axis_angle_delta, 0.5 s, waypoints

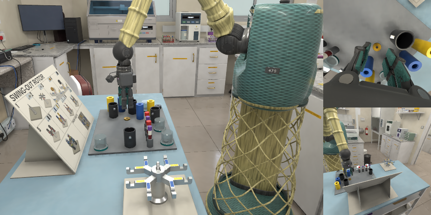R 529 -577 90, 0 0 -100, -68 -73 0, 42. Camera 1387 5 475, -84 -40 -37, -43 90 1

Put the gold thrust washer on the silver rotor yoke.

position: -0.2 0.2 -6.2; rotation: 0.30 -0.40 0.87 0.2
